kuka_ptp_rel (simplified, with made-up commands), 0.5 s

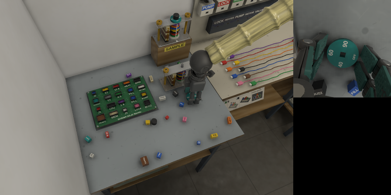R joints 117 49 37 116 -86 -55 6, 641 -283 838, -1 0 -100, -78 62 0, 57. Torso joints 657. Base. Camera 396 246 1679, 39 -38 -84, -71 -70 -2

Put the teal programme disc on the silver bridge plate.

PTP_REL {A1 0.70, A2 0.09, A3 0.05, A4 0.23, A5 0.58, A6 -0.43, A7 -0.22}
GRIP(41.3)
